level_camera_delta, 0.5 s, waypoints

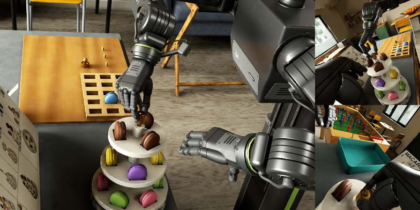R 40 543 739, 19 97 -15, -56 -2 -83, 8, tips 13 24 104, 13 51 106, 5 37 56, -8 34 50, -18 34 46. L 174 506 574, -4 93 36, 78 25 -57, 81, tips 13 10 103, 18 -89 104, 3 -90 105, -11 -90 102, -24 -88 86. Base. Camera 804, 8 57 82, 99 -14 0

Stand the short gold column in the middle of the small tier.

R499509500500500500501t500499500i500501500m500500500r500500500l500500500 L500500500 B500500500
